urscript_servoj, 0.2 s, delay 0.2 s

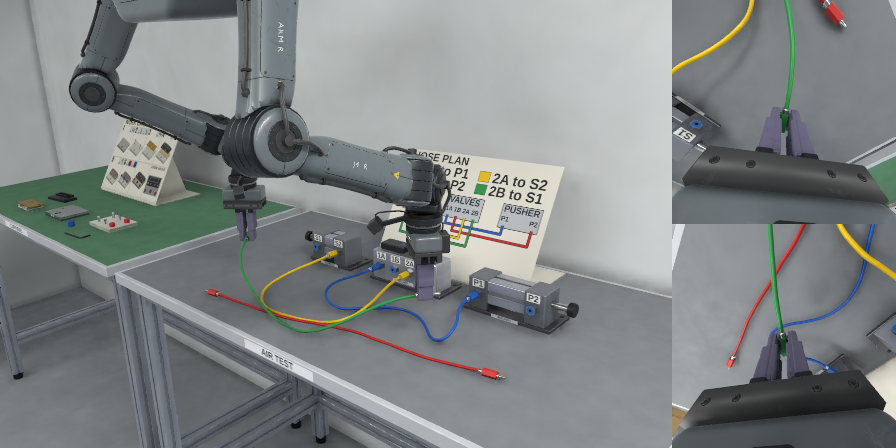R joints -19 9 -1 94 -28 -73 62, 292 -256 101, 0 0 -100, 51 86 0, 13. L joints -29 28 -12 101 -39 -61 105, 199 281 100, 0 1 -100, -72 70 1, 13. Torso joints 771. Base. Camera -451 -1077 591, 53 79 -30, 82 -57 -5
servoj([-0.3240, 0.1590, -0.0252, 1.6350, -0.4904, -1.2729, 1.0841]) # right
rq_move(219) # right
servoj([-0.4974, 0.4910, -0.2014, 1.7714, -0.6755, -1.0608, 1.8363]) # left
rq_move(219) # left
set_torso([0.771])
set_base([0.000, 0.000, 0.0000])

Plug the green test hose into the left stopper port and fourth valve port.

servoj([-0.2121, 0.1878, -0.1414, 1.5554, -0.5569, -1.2777, 0.9643]) # right
rq_move(254) # right
servoj([-0.3627, 0.5091, -0.2749, 1.7071, -0.7665, -1.0672, 1.7053]) # left
rq_move(254) # left
